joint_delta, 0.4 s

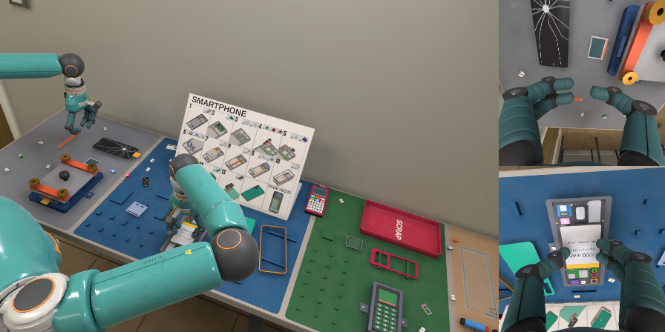R joints 121 62 -86 111 101 -80 -40, 472 -116 55, 0 1 -100, -40 92 1, 38, tips 0 -26 146, 12 29 147, -12 29 147. L joints 123 101 -92 103 105 -91 54, 461 421 109, -5 3 -100, -89 -45 3, 21, tips 0 20 129, 12 -18 130, -12 -18 130. Torso joints 377. Base. Camera 58 -652 881, 59 48 -65, 69 -72 9

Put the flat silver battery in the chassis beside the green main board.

R494504500501496507497485t500507498i500494499m500494499 L500500500500500500500501t500501500i500500500m500500500 B500500500
